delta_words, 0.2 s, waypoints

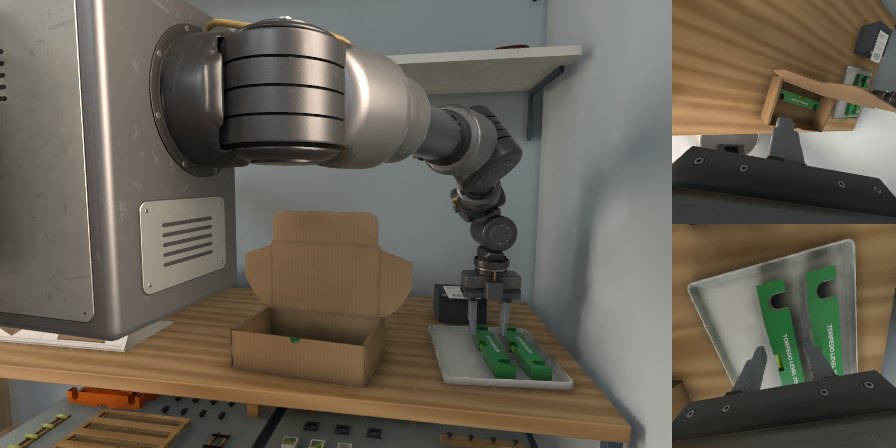R 319 314 886, 1 100 7, 99 0 -11, 50. L -246 86 899, 44 89 6, 89 -42 -19, 0. Base. Camera 365, 0 10 99, 100 0 0

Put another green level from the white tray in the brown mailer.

R down 16 near 1 tipaway 0 L right 0
